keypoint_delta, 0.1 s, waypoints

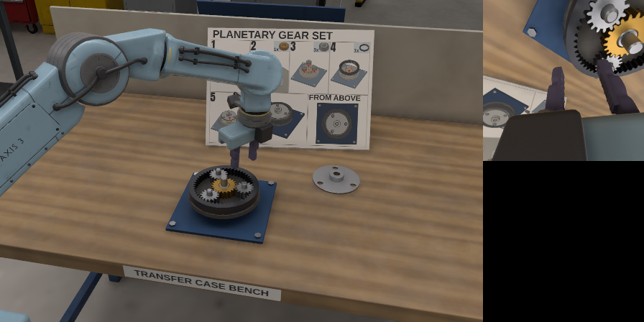R 18 549 840, -6 100 6, -76 -1 -65, 39. Base. Camera 644, 0 56 83, 100 0 0

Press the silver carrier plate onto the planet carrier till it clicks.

R513497496502498510488499512 B500500500
